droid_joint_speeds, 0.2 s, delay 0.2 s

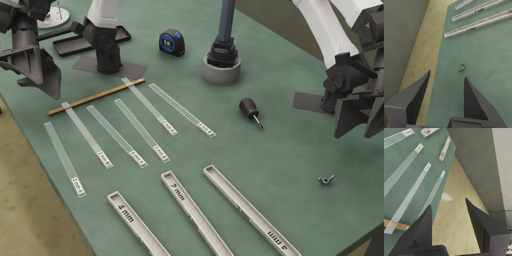R joints -41 -21 151 16 33 56, 324 -313 113, 78 43 -45, 52 -4 86, 75. L joints -45 -56 163 33 50 93, 281 318 108, 80 -10 -58, -53 -58 -62, 75. Camera 985 182 674, -73 -19 -66, -27 96 1

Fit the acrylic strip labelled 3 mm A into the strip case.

[0.19, 0.18, -0.20, 0.00, 0.02, -0.52, 0.06, 0.00, 0.00, 0.00, 0.00, 0.00, 0.00, 0.00]
